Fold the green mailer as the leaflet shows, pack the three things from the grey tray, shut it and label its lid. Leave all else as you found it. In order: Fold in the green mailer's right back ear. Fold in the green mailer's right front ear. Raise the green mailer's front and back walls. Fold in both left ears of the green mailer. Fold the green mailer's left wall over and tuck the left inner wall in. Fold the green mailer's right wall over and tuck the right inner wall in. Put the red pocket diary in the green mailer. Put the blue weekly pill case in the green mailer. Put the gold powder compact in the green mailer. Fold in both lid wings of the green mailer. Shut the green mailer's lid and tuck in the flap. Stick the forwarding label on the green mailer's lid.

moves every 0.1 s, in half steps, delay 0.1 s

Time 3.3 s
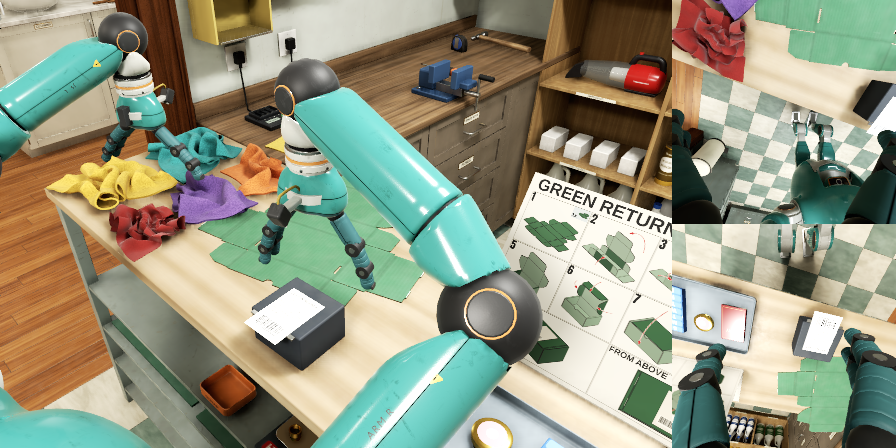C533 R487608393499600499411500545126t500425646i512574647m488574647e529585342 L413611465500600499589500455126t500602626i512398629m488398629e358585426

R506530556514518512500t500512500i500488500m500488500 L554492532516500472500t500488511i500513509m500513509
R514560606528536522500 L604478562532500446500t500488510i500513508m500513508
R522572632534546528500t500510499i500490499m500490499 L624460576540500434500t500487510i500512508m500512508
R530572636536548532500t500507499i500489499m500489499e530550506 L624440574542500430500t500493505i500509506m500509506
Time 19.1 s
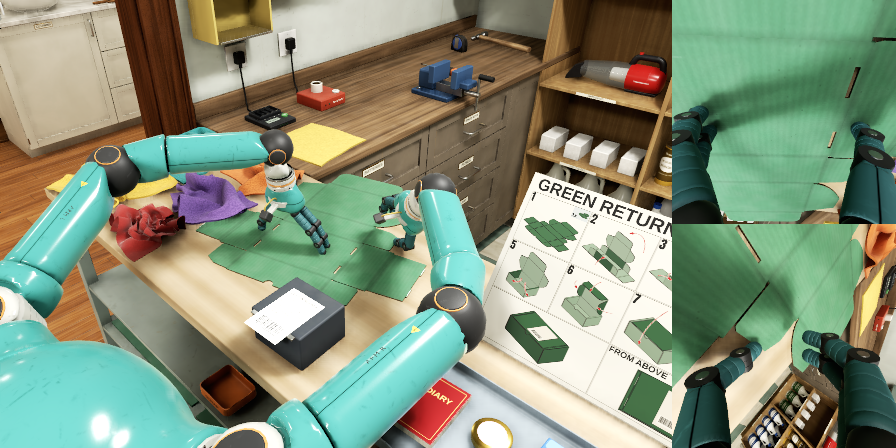C533 R525664496477573564472432568045t500466646i512528647m488528646e532627384 L468670497507599512413500550126t500583641i512414640m488418642e393610466

R484500504t500502500
R484498506t500503500
R484498506t500504499
R482494506t500506499
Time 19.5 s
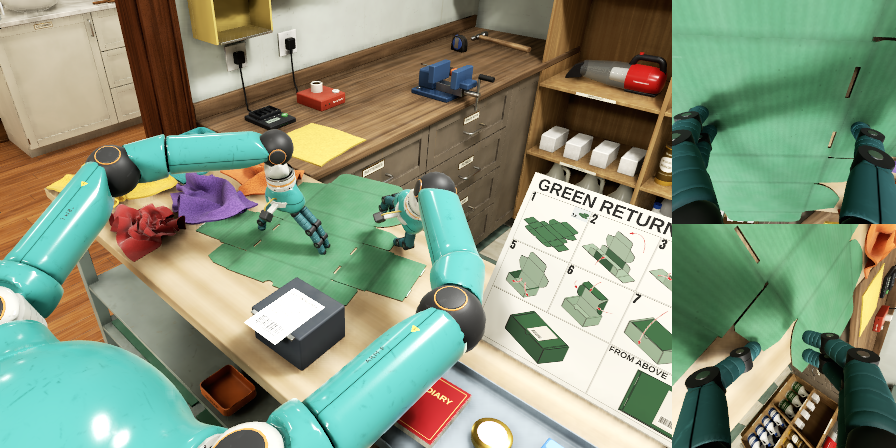C533 R525664496477574564472432568046t500465647i512528647m488528646e532627385 L468670497507599512414500550126t500583641i512414640m488418642e393610466

R482492506t500507499
R482492506t500508499
R480492506t500509499
R478486508t500509498
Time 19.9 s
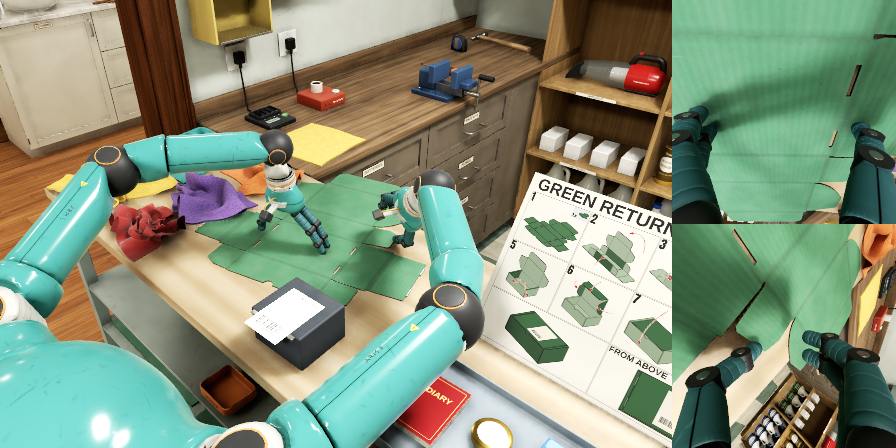C533 R524662496477574564472432568044t500467646i512528647m488528646e532626385 L468670497507599512414500550126t500583641i512414640m488418642e393610466

R476480510
R474478512t500507499e488484512
R468474516t500505499e482482516
R458468522e476480520
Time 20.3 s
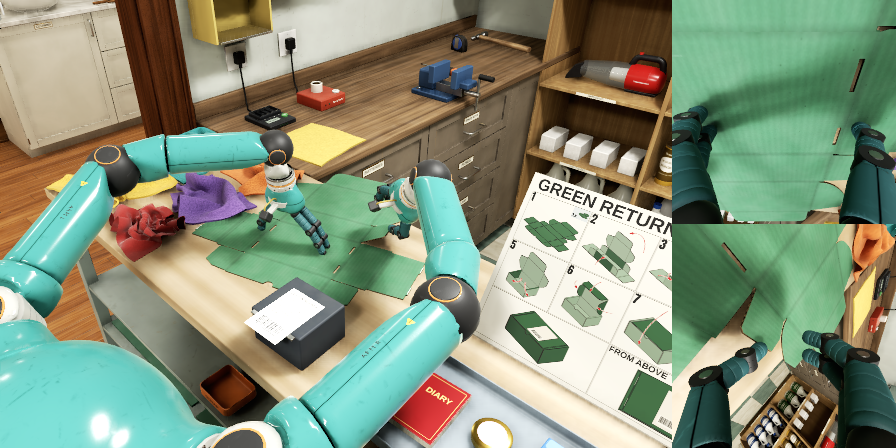C533 R522657497476573564472432568038t500474645i512528647m488528646e530624386 L468670497507599513414499550126t500584641i512413640m488418642e393610466

R448476528t500501500e470482526
R444492534t500498501
R444512534t500496502
R448524532500500502500t500496501
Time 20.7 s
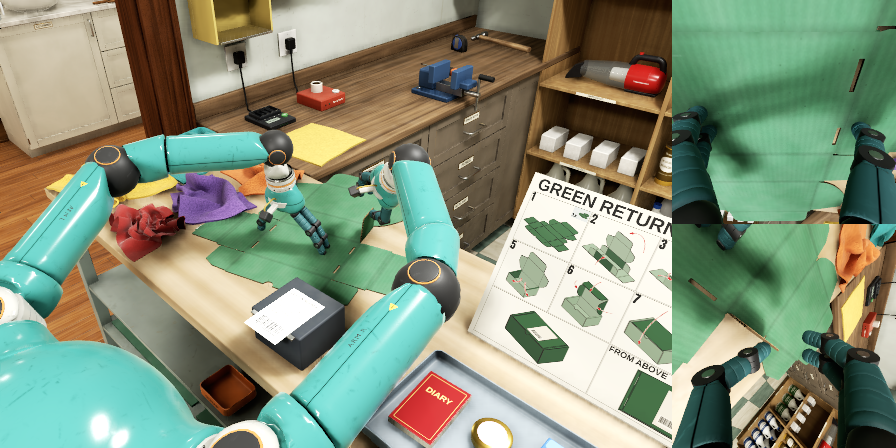C533 R511653503475573563473432568035t500476644i512528647m488528646e524620391 L468670497507599513414499550126t500584641i512413639m488417642e393610466

R456536528t500496501
R464548522t500496501
R476542516
R490522508t500497501
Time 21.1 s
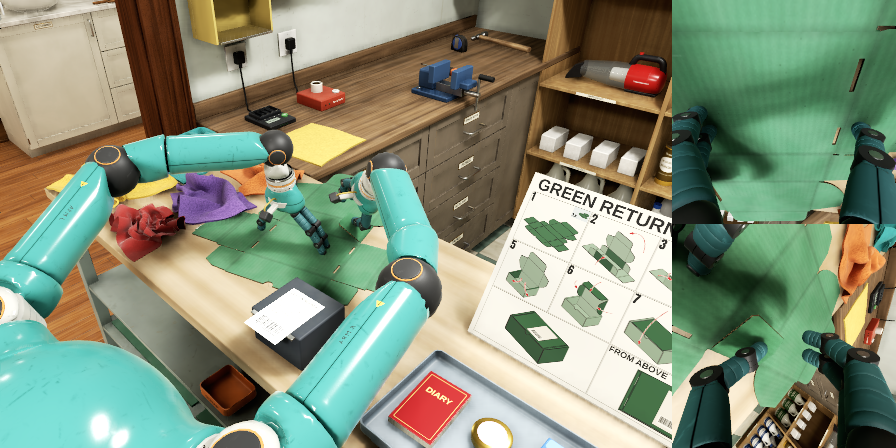C533 R502661508475573563473432568039t500472646i512528647m488528646e519623396 L468670497507599513414499550126t500584641i512413639m488417642e393610466

Rt500497500
hold
R502504502
hold
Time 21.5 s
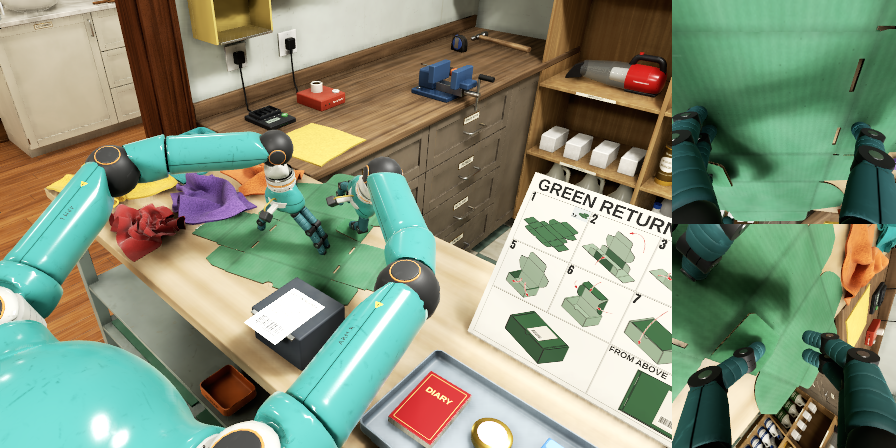C533 R501662508475573564473432568041t500470646i512528647m488528646e519625397 L468670497507599513414499550126t500584641i512413639m488417642e393610466

Rt500499500
R502504502
hold
hold
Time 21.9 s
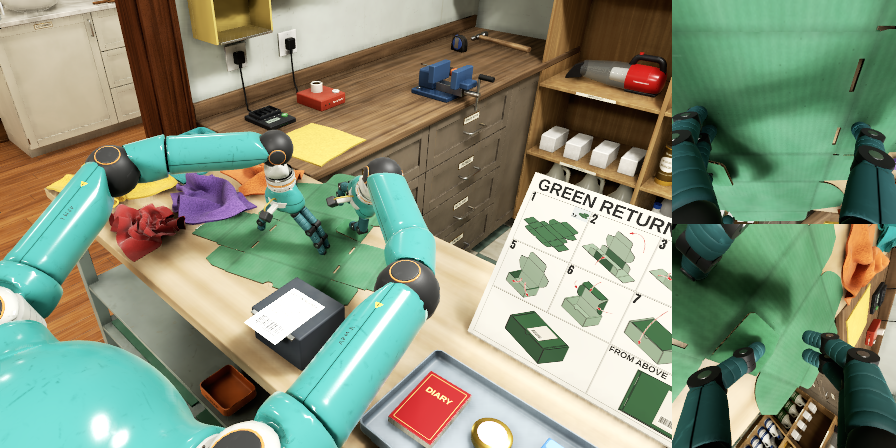C533 R501662508475573564473432568041t500470645i512528646m488528646e519625397 L468670497507599513414499550126t500584641i512413639m488417642e393610466

hold
R514488494t500505500i500495500m500495500
R524474486500498498500
R530470484498492486500t500505500i500495500m500495500
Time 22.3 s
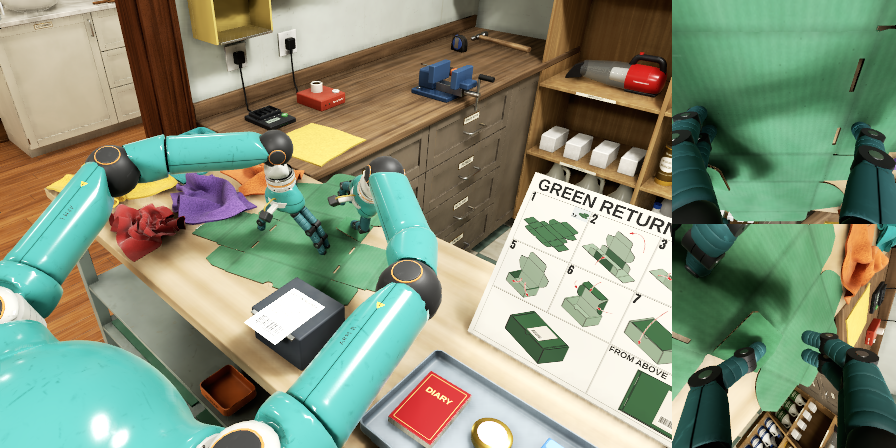C533 R503660507475573564473432568037t500473645i512526647m488526646e519625396 L468670497507599513414499550126t500584641i512413639m488417642e393610466

R528480484494486470500t500505500i500495500m500495500
R522494488492480458500t500505500i500495500m500495500
R514506492490476452500t500505500i500495500m500495500e474470510
R510512496490476450500t500505500i500495500m500495500
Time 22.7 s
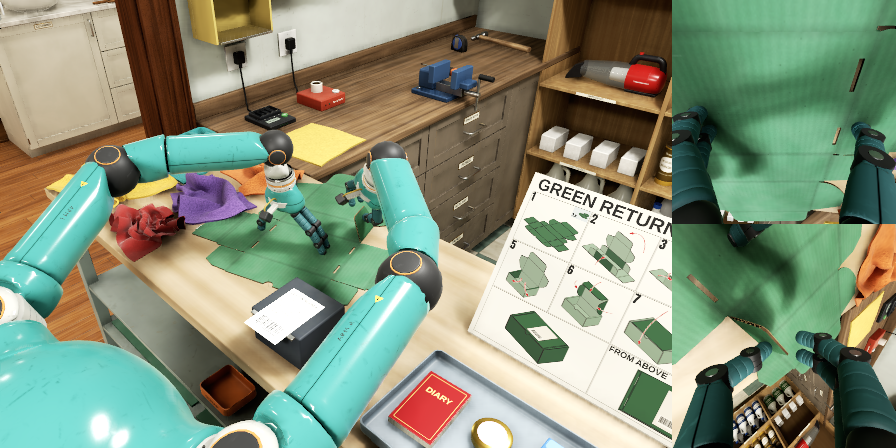C533 R508657504486580558450444566024t500479645i512520646m488520646e519620395 L468670497507599513414499550126t500584641i512413639m488417642e393610466

R510514498490476448500t500505500i500495500m500495500
R508518498490476448500t500505500i500495500m500495500
R508518496490476448500t500505500i500495500m500495500
R508518496490474448500t500505500i500495500m500495500
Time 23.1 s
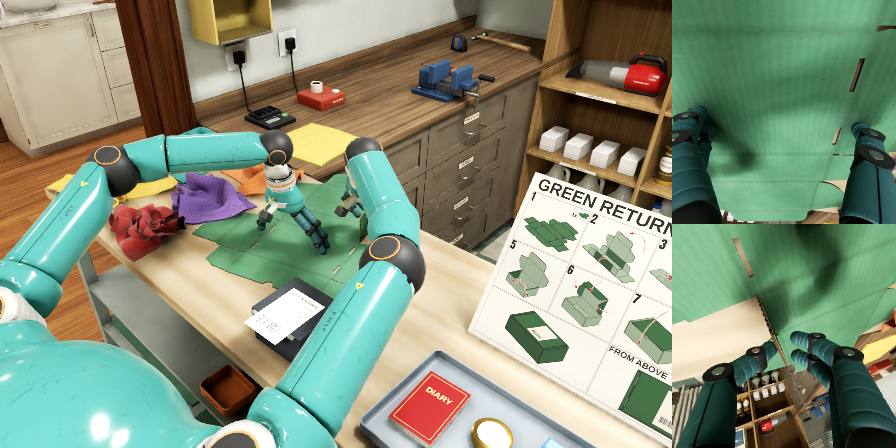C533 R510660502508586551422473557013t500485645i512514647m488514647e513615398 L468670497507599513414499550126t500584641i512413639m488417642e393610466

R508516496490476452500t500505500i500495500m500495500
R504512500494486470500t500505500i500495500m500495500
Rt500505500i500495500m500495500
R500502502t500505500i500498500m500495500
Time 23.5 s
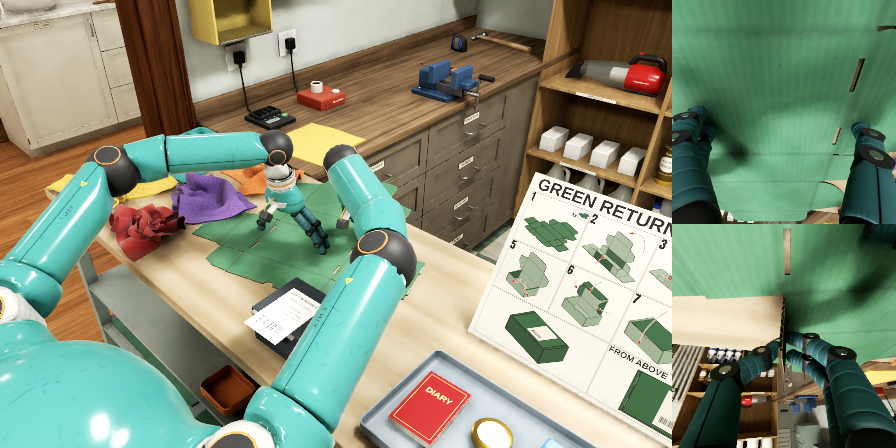C533 R512662502525584549411500546002t500490646i512509647m488509647e510614400 L468670497507599513414499550126t500584641i512413639m488417642e393610466

Rt500505497i500495498m500496498
Rt500515492i500487494m500489494
R500502502500500500500t500524484i500480489m500481489
R498500500t500525484i500479489m500480489
